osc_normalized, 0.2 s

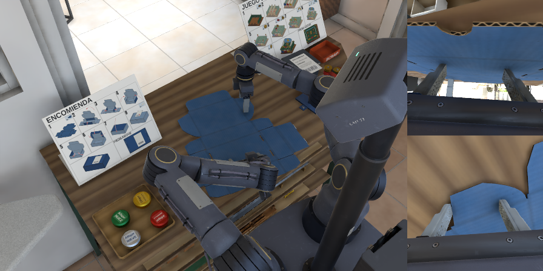R 639 -291 18, -5 4 -100, -87 49 7, 75. L 418 -113 18, 74 -29 -61, 37 93 0, 90. Base. Camera -222 480 1150, 55 -36 -76, -59 -81 -3

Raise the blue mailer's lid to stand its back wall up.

[-0.017, 0.007, 0.033, 0.173, -0.036, -0.004, -0.36, -0.003, 0.006, 0.000, 0.000, 0.000, 0.000, -0.63, 0.000, 0.000, 0.000]
